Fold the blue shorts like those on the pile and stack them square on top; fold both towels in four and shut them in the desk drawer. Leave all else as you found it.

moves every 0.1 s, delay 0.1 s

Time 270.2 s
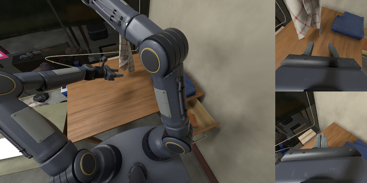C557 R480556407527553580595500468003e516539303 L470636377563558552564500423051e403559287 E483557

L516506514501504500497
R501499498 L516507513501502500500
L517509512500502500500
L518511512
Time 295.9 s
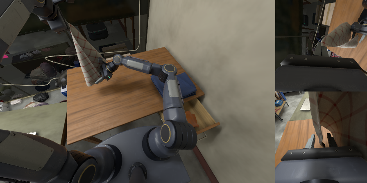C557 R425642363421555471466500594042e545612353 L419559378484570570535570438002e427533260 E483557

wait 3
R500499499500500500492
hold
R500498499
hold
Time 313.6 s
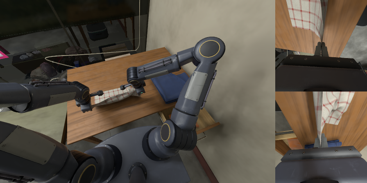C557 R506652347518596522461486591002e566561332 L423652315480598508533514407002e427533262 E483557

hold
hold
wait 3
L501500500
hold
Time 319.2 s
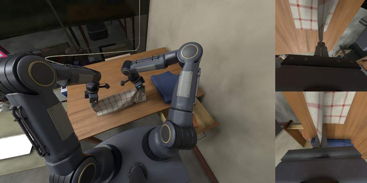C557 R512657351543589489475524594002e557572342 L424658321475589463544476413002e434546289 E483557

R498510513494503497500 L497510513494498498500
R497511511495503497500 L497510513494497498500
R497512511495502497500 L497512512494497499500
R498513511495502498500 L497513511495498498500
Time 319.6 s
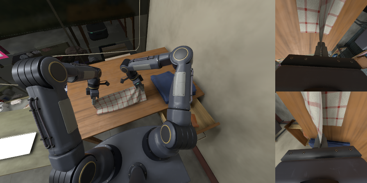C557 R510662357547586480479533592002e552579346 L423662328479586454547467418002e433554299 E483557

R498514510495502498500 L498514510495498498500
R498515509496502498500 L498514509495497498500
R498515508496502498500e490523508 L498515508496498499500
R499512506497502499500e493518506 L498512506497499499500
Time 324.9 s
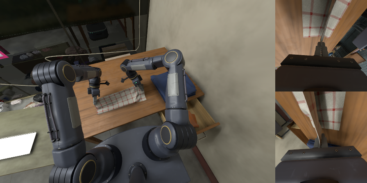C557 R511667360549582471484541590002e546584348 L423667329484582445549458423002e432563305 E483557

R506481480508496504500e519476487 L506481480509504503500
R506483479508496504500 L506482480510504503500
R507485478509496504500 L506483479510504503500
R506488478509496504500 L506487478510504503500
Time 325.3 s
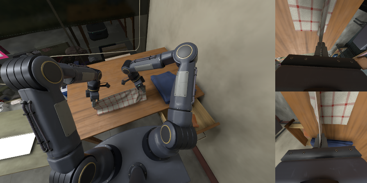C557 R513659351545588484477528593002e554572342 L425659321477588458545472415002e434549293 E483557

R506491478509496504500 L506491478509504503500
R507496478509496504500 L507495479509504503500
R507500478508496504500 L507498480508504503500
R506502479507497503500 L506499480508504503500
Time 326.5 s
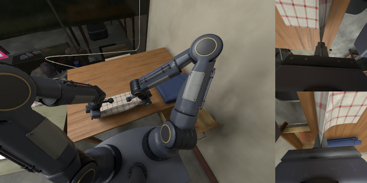C557 R520660331535593513464500593002e561558331 L431656302465593486536500407002e439535272 E483557

R498501505497501499500 L498503508497499498500
R496500511495502498500 L496502513494497498500
R496500514493503497500 L494502517493497498500
R496500515492503497500 L494502519493497497500
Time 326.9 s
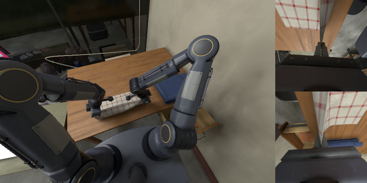C557 R519661334537593508466505594002e561561333 L430658306467593481538494408002e438537277 E483557

R496500514492504497500 L494502518492497497500
R496501512493503497500 L495504514493497497500
R496503511494503497500 L497506512493497498500
R497505509494503497500 L497507510493497498500
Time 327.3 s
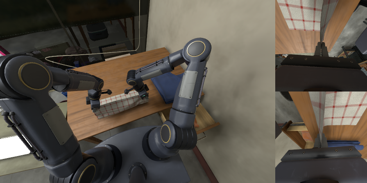C557 R517661340541591495471518594002e559565337 L428660313473591469542482411002e435543286 E483557

R497506509494503496500 L497508509493497499500
R497507509494503496500 L497509509494497498500
R497508509494503497500e493521512 L497509510494497498500
R497508509494503498500e494520511 L496509510494497498500
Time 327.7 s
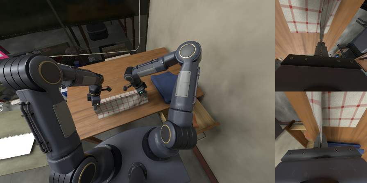C557 R516664344546588485477528593002e555572342 L426663318476588458545472415002e434550294 E483557

R497509510494503498500 L496510510493497498500
R497509510494502497500 L496511510493497498500
R497510510494502497500 L496511510494497498500
R496510509495503498500 L496510510495497498500
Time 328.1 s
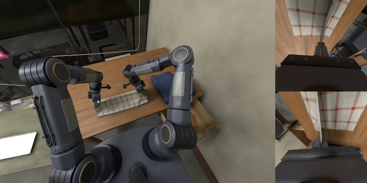C557 R515668349548584474482538591002e552579346 L425668323481584449548462421002e432559302 E483557

R495510510495503498500 L496511510495497498500
R495511513495502498500 L495512513495498498500
R494512515495502498500 L494513515495498498500
R495511514496502499500 L494511513496498498500
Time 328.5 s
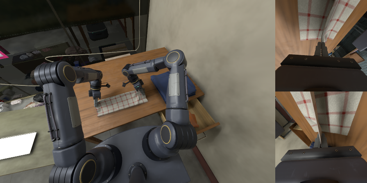C557 R513673354550580466487546588002e547587349 L423673328486580442549454426002e431568309 E483557

R496508510497501499500 L496508510497499498500
R498503505 L498504505
hold
hold
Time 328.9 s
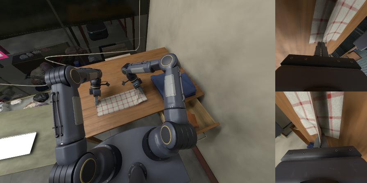C557 R511677359550577461489551586002e543593350 L421677333489577437549450429002e429577313 E483557

hold
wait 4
R500500499500500500504 L500499499500499500510
R500499499 L500499499500499500504
R500499499500500500507 L499499499500500500508
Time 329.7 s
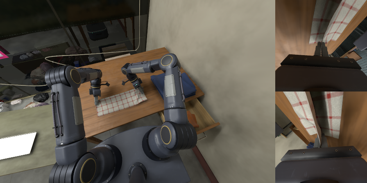C557 R511677359550577461489550586002e543593351 L421677333489577438550450429002e429576313 E483557

R500498499 L500498499
R500498500500501500507 L500498500500500500512
R499498500 L500498500
R499498500500500500504 L500498500500500500513
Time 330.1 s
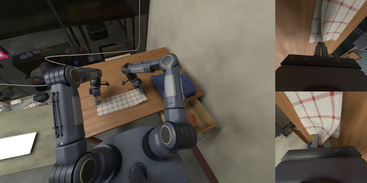C557 R511676359550577461490550586016e543593351 L421676333489577438550450429006e429576313 E483557

R500497499
R500497500 L500497500
R499496502 L499496501
R498495504500500501500 L498496503
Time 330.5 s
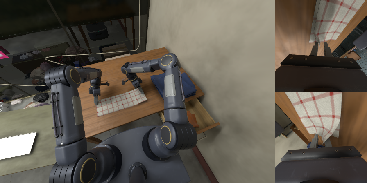C557 R511675359550577461490550586020e542592350 L421675333489577437550450429019e429576313 E483557

R498494507501500501500 L497495505501500500500
R497493510501500502503 L496494507502501499503
R496491512501500502500 L496493509503501499500
R495490513501500503500 L496493510503501499500
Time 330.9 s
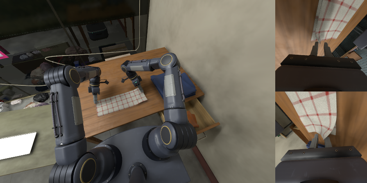C557 R510673363549578461489550586020e542592350 L420673336489578439549451428019e429576312 E483557

R495490513502500503500e499501500 L495492510503501499500
R496490512502500503503 L495491508503501498504
R497491510502500504500 L496491507503501498500
R497490507502500504500 L497491505504501498505
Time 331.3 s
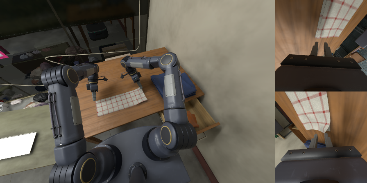C557 R508669368545581463487547587023e541591350 L418670340490581442547453426019e427575311 E483557

R499490504502501504500 L498491502504501498500
R499491501502502504500 L498490500505501498500
R500491500502503505503 L496489498506501497500
R500490499503505506504 L494488496506501497500
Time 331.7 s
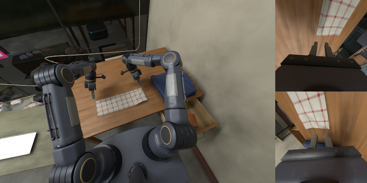C557 R507665371540585464485544589023e544588349 L416666342492585448545456422024e426571309 E483557

R500490498504508506500 L491487494507501496500
R500489498505510507500 L489486493509502495503
R501489497505512507500 L488486493509502495500
R501490497505513507504 L487486493509501495500
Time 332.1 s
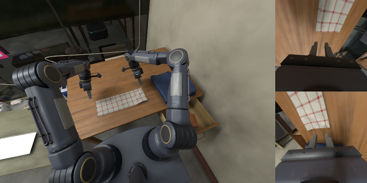C557 R507661371527590466491538592027e551583347 L413661340496590458540463417024e421562301 E483557

R500491498506514507500 L486485492510500494500
R500491498506515507500e522491491 L485485491511501494500
R500491497506516506500e522491490 L484485490510501494500e488484474
R501493497506516505504 L485486490509500494500
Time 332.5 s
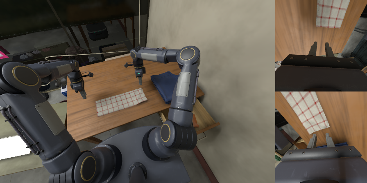C557 R507657370511595470507530595031e560578343 L407655337503596471536472411027e414554290 E483557

R501494497506515504500 L486487491509500494500
R500496497506515504500 L485488491509500494503
R500497497505514503500 L486489491507499494500
R501499497504515502504 L487489490506499493505
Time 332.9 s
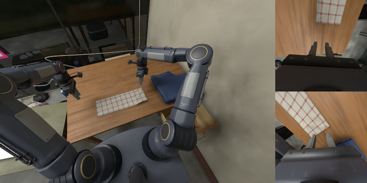C557 R507655369499597478528522593035e568572339 L400649334512598485534482408027e409548279 E483557

R501500496504516502500 L486489489507500493500
R501500496505516502500 L485489487507500493500
R502500495505517501500 L485489486507499493500
R502501495504518500504 L485489484507499492503
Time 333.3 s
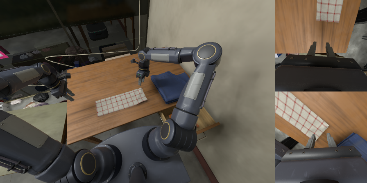C557 R507655368491599485548517586039e571567334 L394645329522597495533488406032e404546270 E483557

R501501495504518501500e504492492 L485489484507499492500
R501501495504518501500 L485490483507499492500
R502501495504518500500 L485490483506499492500
R501502494504518499504 L486491484506499492503
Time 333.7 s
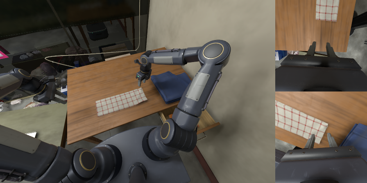C557 R508656366487599495570513570043e573563330 L387640322533594506533494406035e401545260 E483557

R501501495503517499500 L486491484506499492500
R502501495503515500500 L488492485505499493500
R502501496503513500500 L490492486504499494500
R501501496502512499500 L492493488503499495500
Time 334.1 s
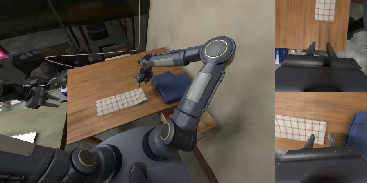C557 R508656365488599503586509551047e571557326 L381637316544589514534498406038e398545255 E483557

R501501497501510499500 L492495490503499496500
R501500497501506500503 L495497493502499497500
R501500498501504500500 L498498496
L500498497
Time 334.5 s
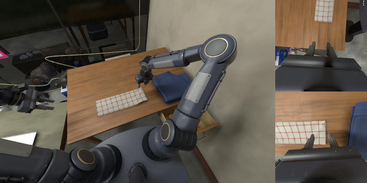C557 R508657363490599507592507538047e570555325 L378635312549585519536500407038e397545252 E483557

L500499498500500500500
hold
hold
hold
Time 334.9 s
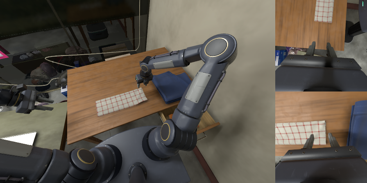C557 R508657363490599507593507537050e569555325 L378635311549585519536500407038e396545252 E483557

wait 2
R501503497
R501508495499500500500
R501515493498500499500
R501520492e498510511
R501523491498500499500
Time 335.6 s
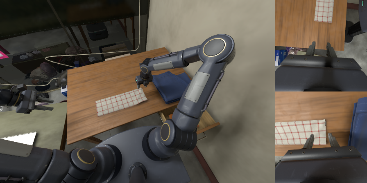C557 R509661362491599506593507536050e568556326 L378635311549585519536500407038e396545252 E483557

R502524491498500499500
R501522493499500499500
R501520494499500499500
R501516497
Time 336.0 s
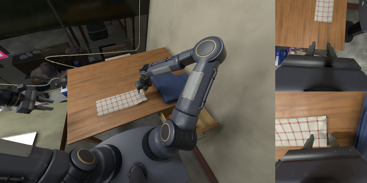C557 R509671358492600503593506536050e567561331 L378635311549585519536500407038e396545252 E483557

R501514499
R501512499
R501511499
R501509499
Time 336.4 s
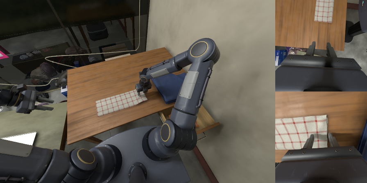C557 R509678358493600503593506536050e565564335 L378635311549585519536500407038e396545252 E483557

R500506500
hold
hold
hold
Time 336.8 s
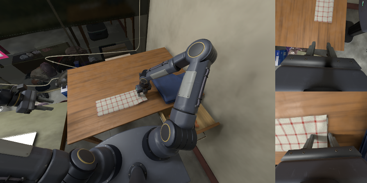C557 R509680358493600503593506536050e564565336 L378635312549585519536500407038e396545252 E483557

R500501500
R500501500500500501495
R499501499
R498501499500500502488
R497501498
R496501498500500502479
R494501497499500502500
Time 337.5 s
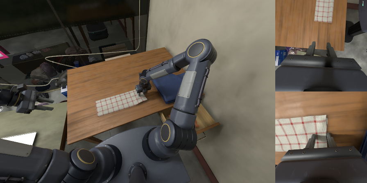C557 R508680358493600503593506536033e563565336 L378635312549585519536500407038e396545252 E483557

R494501497499500503490
R494501497
R494501497499499503490
R494501497
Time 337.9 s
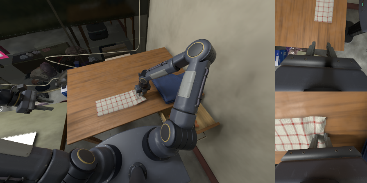C557 R507680357491600502593508536016e563566336 L378635311549585519536500407038e396545252 E483557

R497501497500500502493
R497501497500500502493e503504502
R498501498
R498501498499500501500
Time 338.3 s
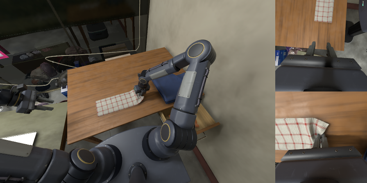C557 R505680356488599501592511537005e564567337 L378635312549585519536500407038e396545252 E483557

R498501498
R499501498
R499501498
hold
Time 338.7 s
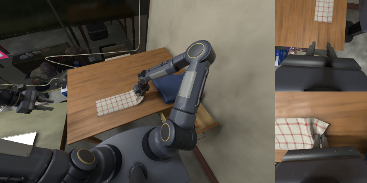C557 R504680356487599500592512537005e564567337 L378635311549585519536500407038e396545252 E483557

hold
R498497498500500501500
R495493497
R491488496500500502495
R488483495499500502500
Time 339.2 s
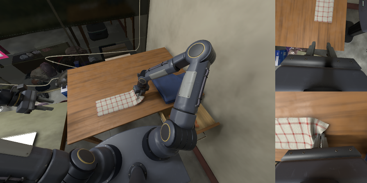C557 R503679355486599500592512537004e564567337 L378635311549585519536500407038e396545252 E483557

R488480494499500502500
R489481495499500502500
R491486495499500502500
R493490497
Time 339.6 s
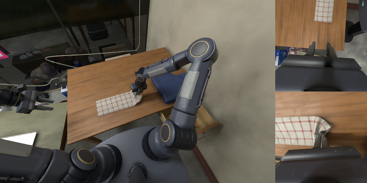C557 R497672353484599499592516536002e564563334 L378635311549585519536500407038e396545252 E483557

R497494498500500501500
hold
hold
hold
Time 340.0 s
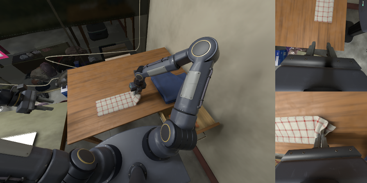C557 R496669353482598499592517536002e564562333 L378635311549585519536500407038e396545252 E483557

hold
hold
R501500500
hold
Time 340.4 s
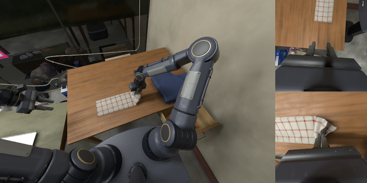C557 R496669353482598499592517536002e564562333 L378635311549585519536500407038e396545252 E483557

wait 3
R503503500
R505506501501500499500
R509510502501500498500
R511514503501500497500
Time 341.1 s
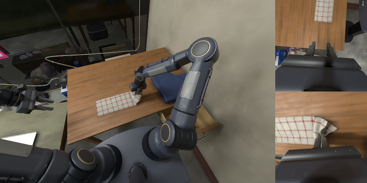C557 R497671353483598499592517536002e564563334 L378635311549585519536500407038e396545252 E483557

R513515504501500497500e499508506
R513515504502500496500e499508506
R513512504e499504503
R511508503501500497510e498502502
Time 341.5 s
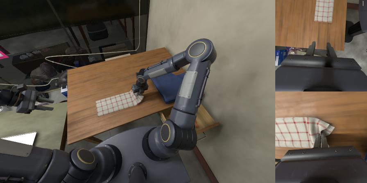C557 R502677355487599501592511536002e563565336 L378635311549585519536500407038e396545252 E483557

R510503503501501497506e500501501
R509501502501501498518
R508500502501500498500
R507499502501500498522
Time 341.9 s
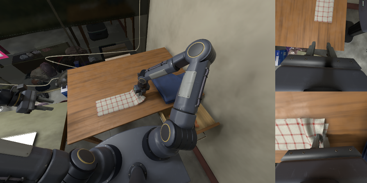C557 R506679356491600502593508536013e563566336 L378635311549585519536500407038e396545252 E483557

R507499502501500498500
R506499502501500499519
R504499501501500499500
R503499500
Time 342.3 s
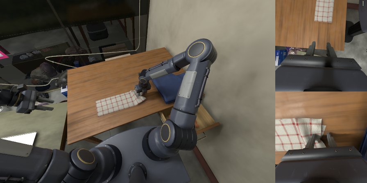C557 R508679358494600503593505536043e564565336 L378635311549585519536500407038e396545252 E483557

R501497499500500498500
R499493499501500498503
R497489498501500498500
R497488498
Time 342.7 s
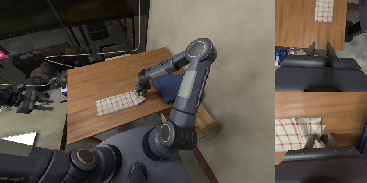C557 R509678358496600504593502536046e562564335 L378635311549585519536500407038e396545252 E483557

R498489498500500499500
R499492499
R499495499500500499500
R500498499
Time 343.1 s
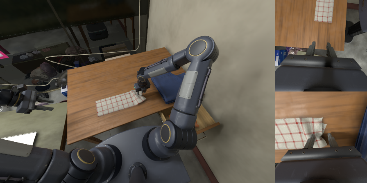C557 R507673357498600504593501536046e562561333 L378635311549585519536500407038e396545252 E483557

hold
hold
R501500499500499500500
R501499499500497500503
R502498499500495500500
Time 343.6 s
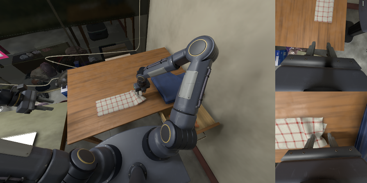C557 R507673357498600504593500536046e561561333 L378635311549585519536500407038e396545252 E483557

R502498499500493501504
R502497499500490501500
R502496498500488500503
R503496498500486500500
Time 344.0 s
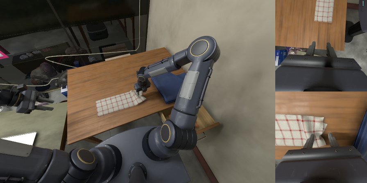C557 R508672357497600504589501546050e563561333 L378635311549585519536500407038e396545252 E483557

R503496498500485500503
R503496498500484500500
R503496498500483500503
R503496498499482500500e510505500
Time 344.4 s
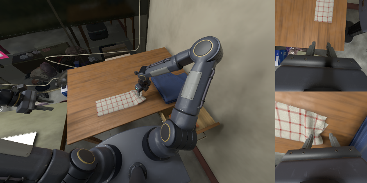C557 R509671356497600503576500565055e566561332 L378635311549585519536500407038e396545252 E483557

R503496498499482500503e510505500
R504496498500481500500e508504499
R503496498500481500500
R503496498500482500500
